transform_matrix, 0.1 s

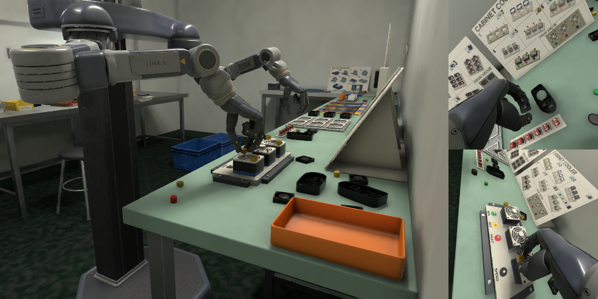R 461 -94 69, 0 0 -100, 67 74 0, 14, tips 11 32 123, 24 59 125, 6 63 125, -10 40 58, -22 40 53. L 450 405 98, 0 0 -100, -100 0 0, 22, tips 16 -28 125, 24 -65 125, 6 -65 125, -10 -40 66, -22 -40 59. Base. Camera 775 -791 267, -45 85 -26, 88 47 0
right matrix: -0.744 0.668 -0.004 0.461 0.668 0.744 0.001 -0.094 0.003 -0.002 -1.000 0.069; gripper: 0.014; thumb: 0.011 0.032 0.123; index: 0.024 0.059 0.125; middle: 0.006 0.063 0.125; ring: -0.010 0.040 0.058; little: -0.022 0.040 0.053
left matrix: 0.001 -1.000 0.001 0.450 -1.000 -0.001 -0.004 0.405 0.004 -0.001 -1.000 0.098; gripper: 0.022; thumb: 0.016 -0.028 0.125; index: 0.024 -0.065 0.125; middle: 0.006 -0.065 0.125; ring: -0.010 -0.040 0.066; little: -0.022 -0.040 0.059
base: 0.000 0.000 0.000

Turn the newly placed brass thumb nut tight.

right matrix: -0.765 0.645 -0.005 0.461 0.645 0.765 -0.001 -0.094 0.003 -0.004 -1.000 0.069; gripper: 0.013; thumb: 0.011 0.033 0.124; index: 0.024 0.058 0.125; little: -0.021 0.040 0.052
left matrix: 0.001 -1.000 0.001 0.449 -1.000 -0.001 -0.004 0.405 0.004 -0.001 -1.000 0.098; thumb: 0.015 -0.028 0.125; middle: 0.006 -0.066 0.125; little: -0.021 -0.040 0.059
